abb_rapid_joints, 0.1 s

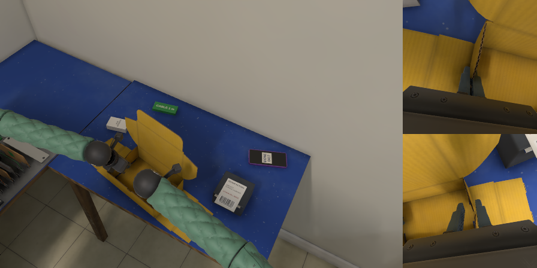R joints 78 40 -94 122 -134 84 -90, 705 -75 81, 49 -3 -87, -7 -100 0, 24. L joints 67 49 -87 121 42 -75 73, 716 162 18, 48 -3 -88, -6 -100 0, 2. Torso joints 659. Base. Camera 247 -460 1154, 53 33 -78, 57 -82 5
T_ROB_R: MoveAbsJ [78.3,39.5,-93.9,121.9,-133.7,84.3,-90.1], vmax, fine, tool0;
T_ROB_R: g_MoveTo 24.0;
T_ROB_L: MoveAbsJ [66.5,49.3,-86.6,120.6,41.9,-75.4,73.1], vmax, fine, tool0;
T_ROB_L: g_MoveTo 2.3;
Set_torso [658.7];
Set_base [0.0,0.0,0.0];

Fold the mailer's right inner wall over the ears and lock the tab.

T_ROB_R: MoveAbsJ [80.0,41.9,-90.7,120.3,-117.9,85.0,-96.3], vmax, fine, tool0;
T_ROB_R: g_MoveTo 0.0;
T_ROB_L: MoveAbsJ [66.1,49.0,-87.0,120.1,41.0,-75.6,73.6], vmax, fine, tool0;
T_ROB_L: g_MoveTo 0.0;
Set_torso [657.6];
Set_base [-0.1,-0.1,0.0];
